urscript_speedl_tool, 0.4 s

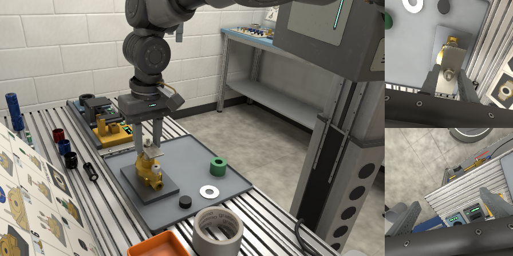R -48 196 1011, 0 100 0, 29 0 -96, 110. L -79 351 558, 0 100 0, -83 0 -56, 33. Base. Camera 1325, 3 48 88, 100 -6 0

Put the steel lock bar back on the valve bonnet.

speedl(in_tool([0.000, 0.000, 0.000, 0.00, 0.00, 0.00]), a=5) # right
rq_move(0) # right
speedl(in_tool([0.000, -0.001, 0.024, 0.00, 0.00, 0.00]), a=5) # left
rq_move(255) # left
set_base([0.000, 0.000, 0.000])
